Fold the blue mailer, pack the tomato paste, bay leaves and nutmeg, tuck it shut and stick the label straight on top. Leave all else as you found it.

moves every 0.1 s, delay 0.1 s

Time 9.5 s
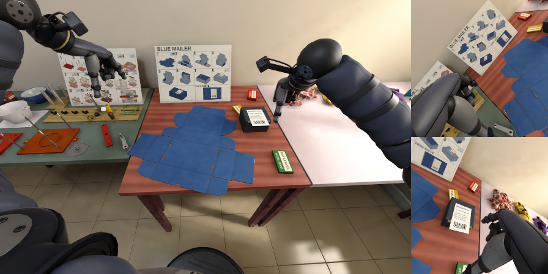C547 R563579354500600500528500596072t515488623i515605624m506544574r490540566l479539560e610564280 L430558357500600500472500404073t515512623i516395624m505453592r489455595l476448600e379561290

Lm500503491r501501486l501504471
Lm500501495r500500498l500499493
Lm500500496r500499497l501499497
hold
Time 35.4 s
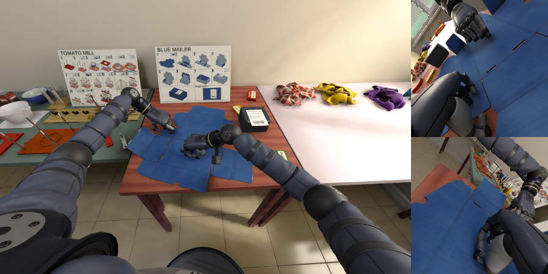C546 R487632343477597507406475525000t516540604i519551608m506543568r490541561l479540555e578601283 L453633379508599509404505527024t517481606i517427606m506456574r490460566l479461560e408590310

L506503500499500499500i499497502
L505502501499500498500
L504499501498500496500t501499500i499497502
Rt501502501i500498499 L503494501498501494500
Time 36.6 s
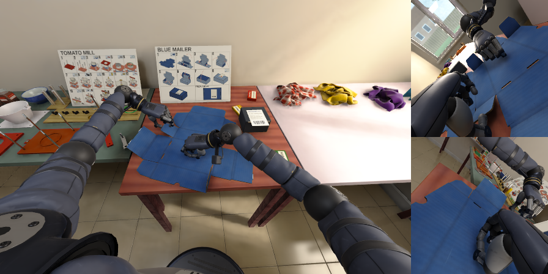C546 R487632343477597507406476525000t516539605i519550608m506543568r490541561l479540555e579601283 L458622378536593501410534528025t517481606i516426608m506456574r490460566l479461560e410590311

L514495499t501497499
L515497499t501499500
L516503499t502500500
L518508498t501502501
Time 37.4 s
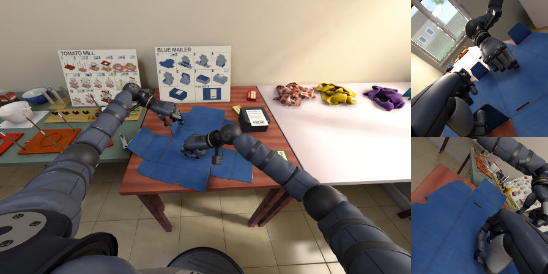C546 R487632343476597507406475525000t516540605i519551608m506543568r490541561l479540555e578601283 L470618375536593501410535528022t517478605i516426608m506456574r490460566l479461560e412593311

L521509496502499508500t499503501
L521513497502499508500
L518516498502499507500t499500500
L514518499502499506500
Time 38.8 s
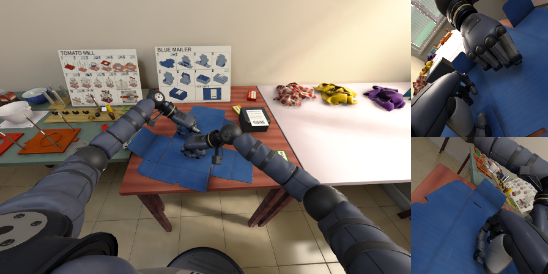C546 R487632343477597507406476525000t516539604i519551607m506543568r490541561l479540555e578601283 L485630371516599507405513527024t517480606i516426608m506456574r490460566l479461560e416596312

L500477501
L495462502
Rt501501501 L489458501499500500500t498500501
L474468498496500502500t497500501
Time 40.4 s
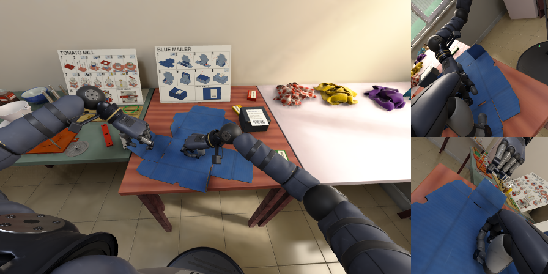C546 R487632343477597507406476525000t516540604i519551607m506543568r490541561l479540555e579600283 L443613335505600499404505526024t517481606i516426608m506456574r490460566l479461560e375568281

L496538501
L499533504
L499525504
L500517502e502505502
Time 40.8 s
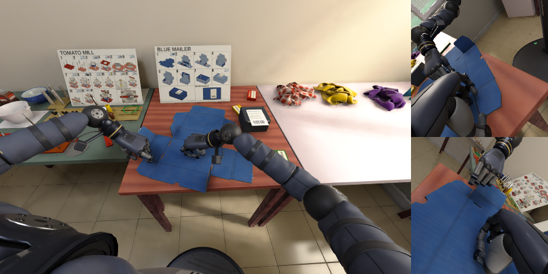C546 R487632343477597507406476525000t516540604i519551607m506543568r490541561l479540555e578600283 L440629333505600499403505526024t517481606i516426608m506456574r490460566l479461560e374570278

L500512502
Rt501502501i500498499 L501508502
L502507502
hold
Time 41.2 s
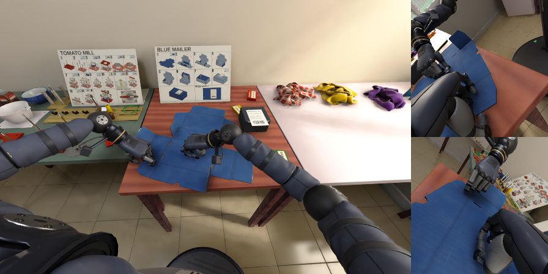C546 R487632343477597507406476525000t516540604i519551607m506543568r490541561l479540555e578601283 L441633333505600499403505526024t517481606i517427607m506456574r490460566l479461560e375571279

hold
Li499497502
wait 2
L501504501i499496502
Rt501501501 L504504501
L506503500499501499500
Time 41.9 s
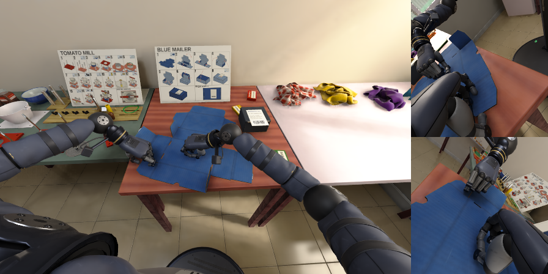C546 R487632343477597507406475525000t516540604i519551607m506543568r490541561l479540555e578601283 L441633333505600499403505526024t516481606i517427606m506456574r490460566l479461560e375572279

L505502500499501498500i499495503
L504498500498500496500
L503494501498500494500
L503491501497500492500t500497499i500501500
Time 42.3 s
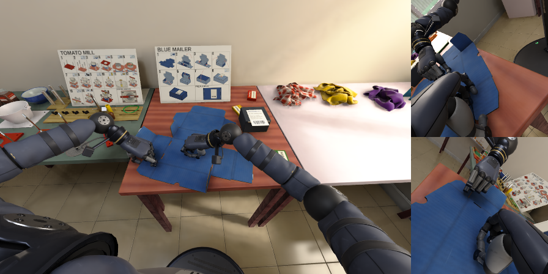C546 R487632343477597507406476525000t516539604i519550607m506543568r490541561l479540555e579600283 L443632332508600498404508526028t516483607i516423609m506456574r490460566l479461560e375572279

L503489500497500491500i501502498
L504488500497500490500t500495498i501503498
L505488501497500489500
L506488500496500487500i500501500
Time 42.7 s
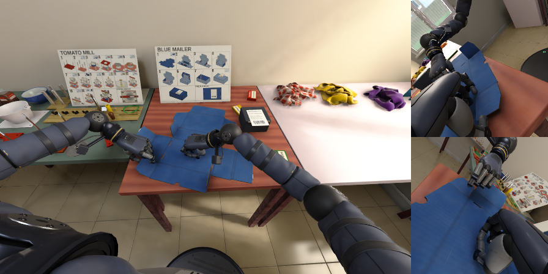C546 R487632343477597507406476525000t516539604i519550607m506543568r490541561l479540555e579600283 L444627332521598495406521525028t516484608i517425608m506456574r490460566l479461560e375570278

L508488499496500487500t501494497
Rt501502501 L510489498497501492500t501494498
L513492498t501494498
L514494497
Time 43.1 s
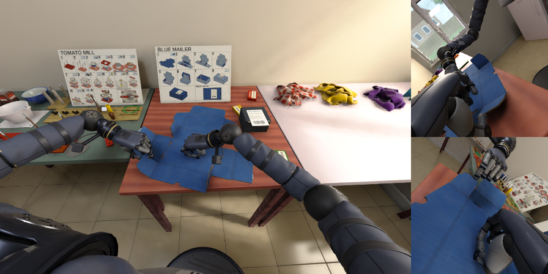C546 R487632343477597507406476525000t516539604i519550607m506543568r490541561l479540555e579600283 L446620332535593492410536524024t517480605i517426608m506456574r490460566l479461560e374570277

L515497497t501498500
L516502498t502500501
L518507498t501502502
L520510497499500500500t500504503
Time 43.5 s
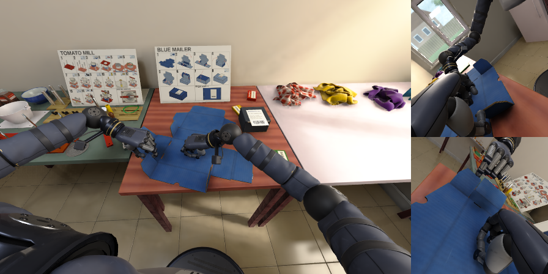C546 R487632343477597507406476525000t516540604i519551607m506543568r490541561l479540555e579601283 L452617330535593491410536525019t517475603i517426608m506456574r490460566l479461560e374571278

L521511496499500502500t499508504
Rt502501501 L522509496500500504500t499507503
L521506497502500506500t499504501
L521509497502500508500t499503501
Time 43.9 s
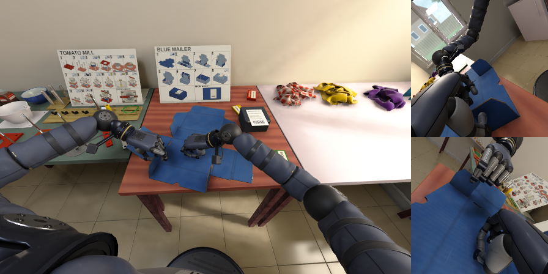C547 R487632343477597507406476525000t516540604i519551607m506543568r490541561l479540555e579600283 L461619328532594491409533525024t517480606i517426608m506456574r490460566l479461560e376576280

L520512497502500508500
Ri500499499 L517515498502500507500
L514517498502500507500t500499500
L510518499501500506500t501499499
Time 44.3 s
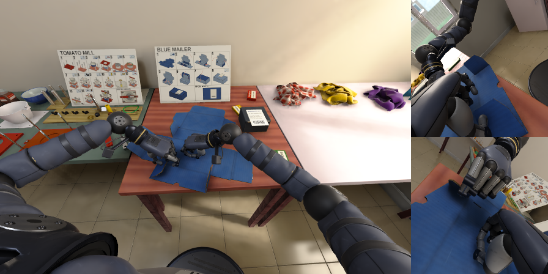C546 R487632343477597507406476525000t517540604i519551607m506543568r490541561l479540555e578600283 L469624326520598495406521526027t516483607i517426608m506456574r490460566l479461560e380582284

L507517500501500504500t501498499
L503513501t502499499
L501509502t501499499
Lt501499500
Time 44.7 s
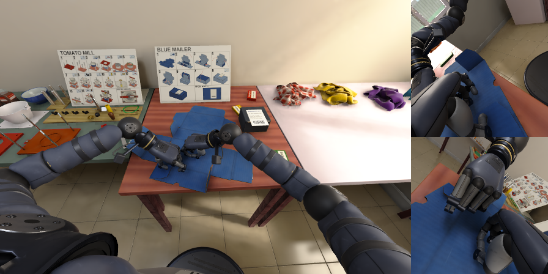C546 R487632343477597507406476525000t516540604i519551607m506543568r490541561l479540555e578600283 L472630325513599497404514526025t517482606i517426608m506456574r490460566l479461560e383586286

L501507501
Lt502500500
hold
L501505501t500497500i500504500
R498519501 L500494501t499496501i500505500
R498520501 L500480501
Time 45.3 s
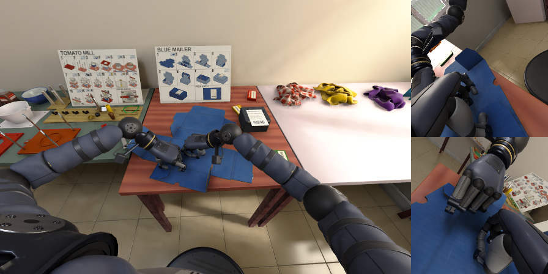C546 R487632343477597507406475525000t516540604i519551607m506543568r490541561l479540555e578601283 L472630325513599497404513526023t518480606i517428608m506456574r490460566l479461560e383586286

R499521500 L498467503i500502500e496485504
R499523500 L495463503501500500500
R498524500 L487469502506499500500t499499499i500503499m500500499
R498525500 L479479502512499500500t500496498i501506498m500500497r500500497l500500497
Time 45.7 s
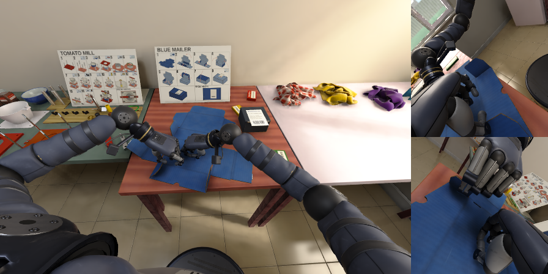C546 R487632343477597507406475525000t517540604i519551607m506543568r490541561l479540555e578601283 L472617325513599498404513526018t517477607i517431608m506456574r490460566l479461560e382581288

R498526500 L474489502515499500500t500499500i500499500m500501500r499500500l500501500
L473497502516499500500m500500501l500500501
L474501502517499500500r500500502
L475504503516499501500
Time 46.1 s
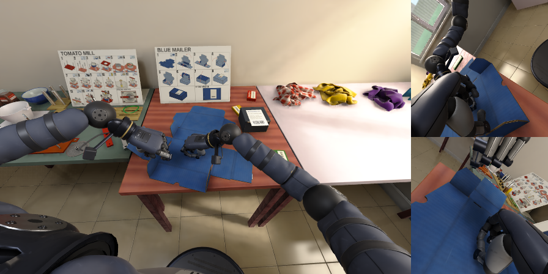C546 R487633343477597508406476525000t516540604i519551607m506543568r490541561l479540555e578601284 L462610325512597520404507527015t517475606i517432607m506457574r490460565l479461559e372557277

L477514504513499501500
L483524504509499500500
L490526504505500500500
L496522504501500500500
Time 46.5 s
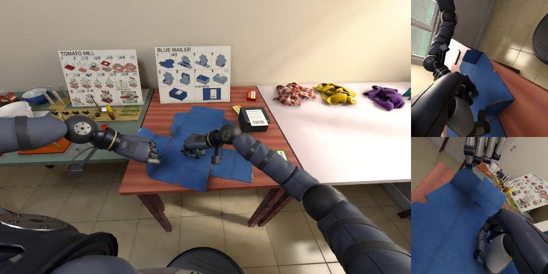C546 R486633343477597508406476525000t516540604i519551607m506543568r490541561l479540555e578601284 L453615325511591540403500526017t517475606i517430607m506456574r490460566l479461560e372536270

L499514504
hold
hold
hold
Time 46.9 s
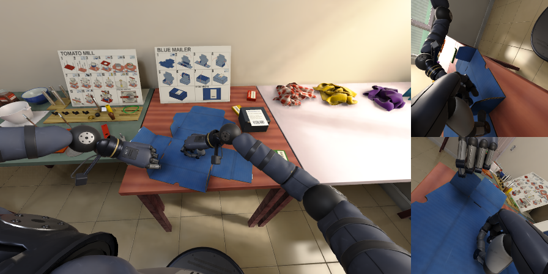C546 R487633343477597508406476525000t516540604i519551607m506543568r490541561l479540555e578600284 L452620325511591541403500526017t517475606i517430607m506456574r490460566l479461560e371538271

hold
hold
L499503505
hold
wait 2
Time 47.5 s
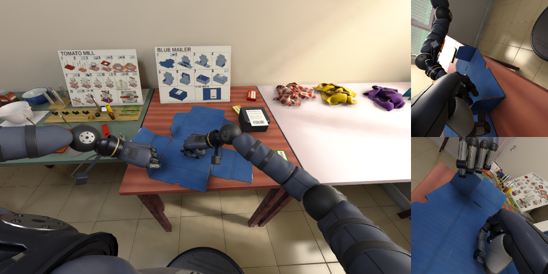C546 R487633343477597508406476525000t516540604i519551607m506543568r490541561l479540555e578600284 L452621326511591541403500526017t517475606i517430607m506456574r490460566l479461560e371539271

Lt500495500i500505500
hold
Li501505500
Li501505500
Li501505500
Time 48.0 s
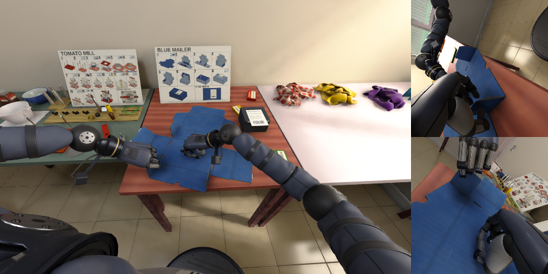C546 R487633343477597508406476525000t516540604i519551607m506543568r490541561l479540555e578600284 L452621326511591541403500526010t517471606i518435608m506456574r490460566l479461560e371539271

Lt500499500i500505500
Lt500497500i500505500
Lt500496500i500505500
Lt501496500i501505500
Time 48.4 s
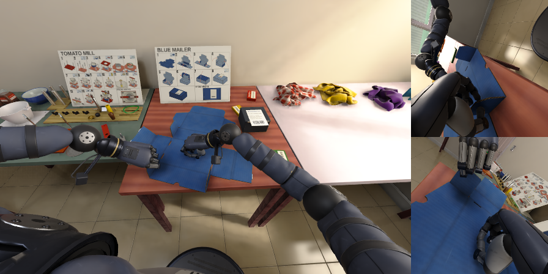C546 R487633343477597508406476525000t516540604i519551607m506543568r490541561l479540555e578600284 L452621326511591541403500526004t517468607i518441608m506456574r490460566l479461560e371539271

Lt501497500i501505500
Lt500497500i500505500
Lt500497500i500504500
Lt500497500
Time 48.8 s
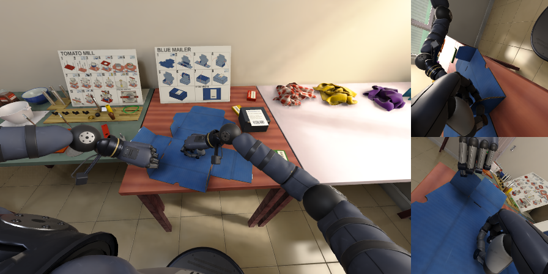C546 R487633343477597508406476525000t516540604i519551607m506543568r490541561l479540555e578600284 L452621326511591541403500526000t518464607i519447608m506456574r490460566l479461560e371539271

Lt500501499i500501499
Lt501495496i502506496m500500499r500500499l500500499
Lt502489493i503512492m500500497r500500497l500500497
Lt502484490i503515489l501500497
Lt502485491i502514490m500500497r500500497
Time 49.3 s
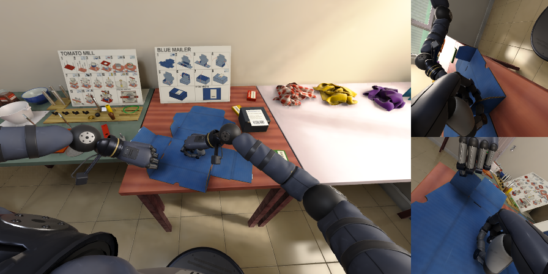C546 R487633343477597508406476525000t516540604i519551607m506543568r490541561l479540555e578601284 L452621326511591541403500526000t518463606i520449607m506456573r490460565l479461559e371539271

L499501504t502484491i503515490m500500497r500500497l501499498
L499499505i503515489m500500497r500500497l500500498
L500496508m500500497r500500497l500500498
L501494511m500500497r500500497l500500498
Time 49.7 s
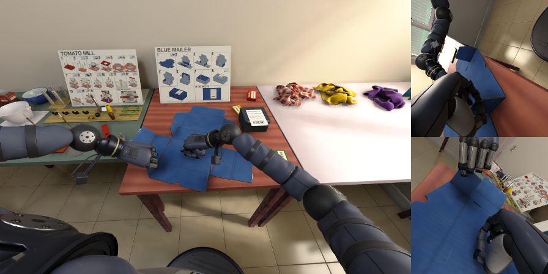C546 R487633343477597508406476525000t516540604i519551607m506543568r490541561l479540555e578600284 L452620326511591541403500526000t517463606i519449608m506456569r490460561l479460556e371539271

L502493514
L502493517m500500497r500499498l500499498
L503494518497500501500t503482489i504517487m500500497r500499498l500499498
L504496517489500503500
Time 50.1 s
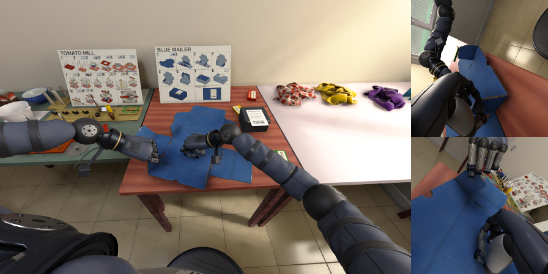C546 R486633343477597508406476525000t516541603i519552607m506543568r490541561l479540555e578600283 L453618330511591541403500526000t518463607i520449608m506456566r491460559l479460553e371543272

Rt503505499i502492496 L504494516484500504500
Rt504512495i503486491m500501499r500501499l500500499 L502497518482499505500i504516487m500499499r499499499l500499499
Rt505515492i504483488m500501498r500501498l500501498 L503500518481499505500
Rm500500497r500500497 L504503517481499506500
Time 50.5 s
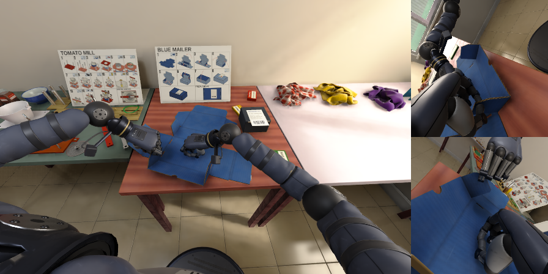C546 R487633343477597508406476525000t515542604i519551607m506544568r490541561l479540555e578600283 L455616335506598521403501526000t518463607i519450609m507456564r490459557l478459552e374567280

R500525499m500500497r500501497l500501498 L504506517485500505500r500498499
Rt505515491m500500497l500501498 L504509518492500503500
Rm500501498r499501498 L504512518
Rm500501498r499501498l500500499 L503514519
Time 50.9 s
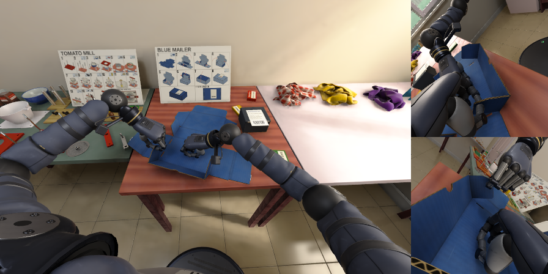C546 R486633344477597508406476525000t515542604i519550607m506544564r490542558l478542552e578601284 L456617341501600501403500526000t518463607i519450608m507455563r490457556l478458551e384582291

L503516518
Rt505514491i503486490r500501498l500500499 L503517517
Rt504509495i502490494m500501497r500501498l500501498 L502517514
Rt504504498i502494497r500501498 L502517511
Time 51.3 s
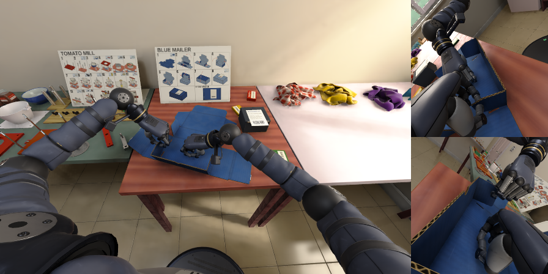C546 R486633344477597508406475525000t515542604i519551607m506545563r490543556l478542551e578601284 L458620347500600500403500525000t517463606i519450608m507455563r490457556l478458551e389586296

Rt503499500i501499499r500501498l500501498 L501514508
Rt503498501i499500501m500499502r500500501l501499501 L500511505
Ri497501501m500499504r500499503l501498503
Rm500498505r500498505l501498504
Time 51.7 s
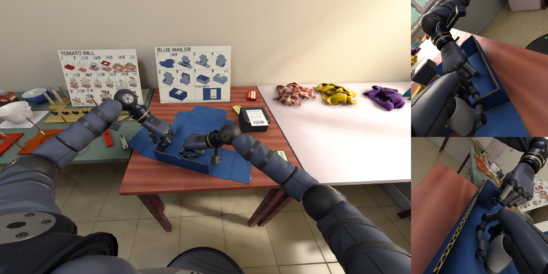C546 R486633343477597508406475525000t514542604i522551606m506546560r490544554l478543549e578601284 L459622350500600500403500525000t516463606i519450608m507455563r490457556l478458551e391588297

Rm500499505l501499503
Rt503500500i500496498m500499504r500499503l501499503 L498509501t502489495i502509494
Rt504507497i501490494 L498505500t500499500i500501500
Rt505513492i503484489m500500499r500501500l501500500 L498501497t500502500i500499500
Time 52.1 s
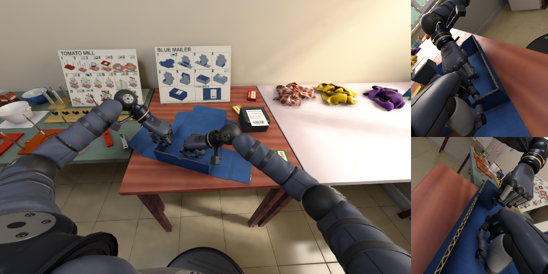C546 R486633343477597508406476525000t514542603i520552607m506544567r490542559l479541554e578601284 L459623350500600501403500525000t516463606i519450608m507455563r490457556l478458551e391588297

Rt505514492i503484489m500501498r500501498l500501498 L497497493t501503500i500498501
Rt506515492m500500497r500501497 L495495490t501505501i500496500
Rm500501498l500501498 L494494487t500507501i498489500m500501502r500501502l500501501
Rt505513492i503486491m500500497r500501498l500501498 L496489490t500513500i498483499m500501506r500502504l501502503
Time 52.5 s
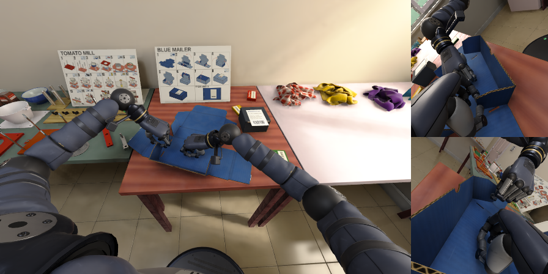C546 R486633343477597508406476525000t514542603i520551606m506544565r490542558l479541553e578601283 L458620346500600501403500525000t517466606i519447609m507455563r490457556l478458551e389585295

Rt505509495i503490494r500501498 L498479497t500509499m500502507r500501503l501503504
Rt504504498i501494497m500501497r500501498l500501498 L501477510t500504499m500501507r500501506l501501505
Rt504499501i501499500m500501497r499501498 L506484526501501499500t500499500m500500505
Rt504498501i501500501m500501500r499500499l500500499 L509492538502501499500m500499504l500501503
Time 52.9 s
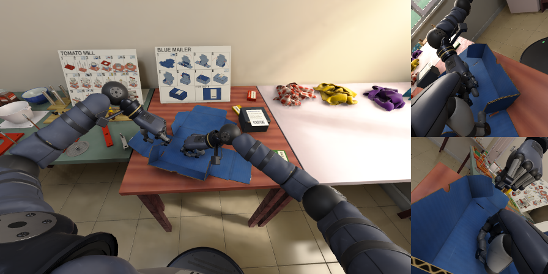C546 R486633343477597508406476525000t514542604i519551606m506545562r490543556l478542551e578601284 L457611344500600501403500525018t517477606i517431608m507457570r490459560l479461555e387582295

Rt503498501m500499503r500499502l501499502 L510500543502500500500r500500502l500500502
Rm500499505r500498504l501498503 L511503544502500499500r500500502l500500502
Ri500499500m500499505l501498504 L511505544503500499500
Rr500499503 L510505544503500499500r500500502
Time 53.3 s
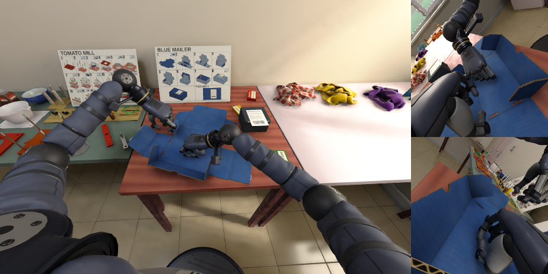C546 R486633343477597508406476525000t514542603i520552607m506545564r490542557l478541552e578601283 L462609361501600504403500526017t517476607i517430608m507456574r490459564l479461559e399585306

Rm500500502 L510505544503500499500
Rt503498502 L509511539503500500500
Rm500500501r500500501l500500501 L507522529503500500500
L503528519
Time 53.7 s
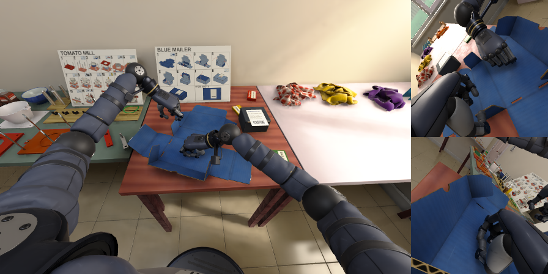C546 R486633343477597508406476525000t514542603i520552607m506544567r490541560l478540554e578601283 L466610378503600508403500526017t517476607i517430608m507456574r490459566l479461559e412584316

Ri500498500 L500528510
L500521505
Rl501500500 L499511503
Rt503499502
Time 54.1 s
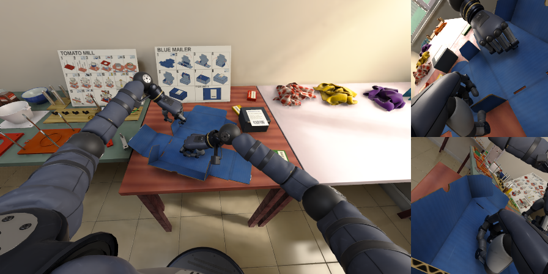C546 R486633343477597508406476525000t514542603i520552607m506544568r490541560l478540555e578601283 L467620382503599510404500526017t517476607i517430608m507456574r490459566l479461559e416587317

L499503503
hold
L500503505500501500500t501495500i500505500
L502503509500503500500
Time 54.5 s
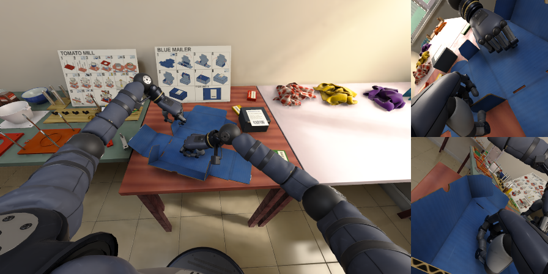C546 R486633343477597508406476525000t514542603i520552607m506544568r490541561l479540555e578601283 L467621382503599511404500526017t517476607i517430608m507456574r490459566l479461559e416587317

L503503511499504500500i501505500
Li500505500
Lt500499500i501505500
Lt500498500i501505500
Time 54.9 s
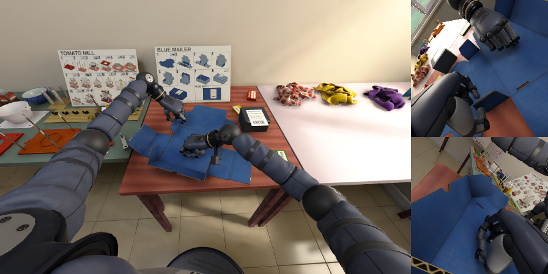C546 R486633343477597508406476525000t514542603i520552607m506544568r490541561l479540555e578601283 L468621385503599510405500530009t518470607i518437608m507456574r490459566l479461559e419585319

Rt503501501i500495498 Lt500497500i501505500
Rt504508497i501489494 Lt500496500i500505500
Rt505515493i502483489m500500499r500500499l500501499 Lt500496500i500505500
Rt506515492i503483489m500500497r500501497l500501498 Lt500497500i500505500
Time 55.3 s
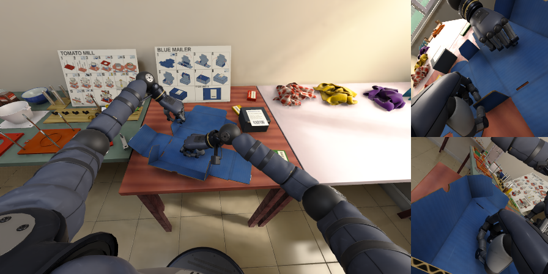C546 R486633343477597508406476525000t514542603i520551607m506544568r490541561l479540555e578601283 L468621385503599510405500530002t517467607i519443608m507456574r490459566l479461559e419585319

Rt506516491 Lt500497500i501505500
Rt506514492i503486491m500500497r500501497l500501498 Lt500497500
Rt506513492i503487491 Lt500497500
Rt506513493 Lt500499498i500502498
Rt506512493i503489492m500501499l500500499 Lt501493495i501508495m500500498r500500498l500500498
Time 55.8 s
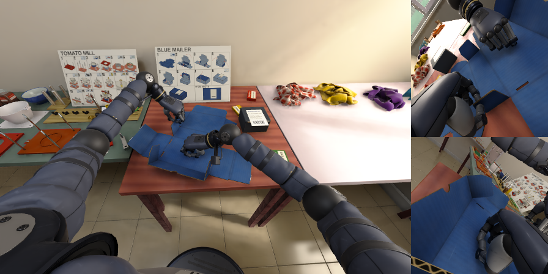C546 R486633343477597508406476525000t514542604i519550607m506544564r490543557l478542552e578601284 L468621385503599510405500530000t517464607i519448608m507456574r490459566l479461559e419585319

Rt505508496i502492495m500501497r500501498l500501498 Lt502487491i503513490m500500497r500500497
Rt504504498i501496497 Lt502485490i503515489m500500497l501500497
Rt504499500i501500500m500501497r500501498l500501498 Lt502484490i503515489m500500497r500500497
Ri501500500m500500501r499500500l501499500 Lm500500497r500500497l501499498
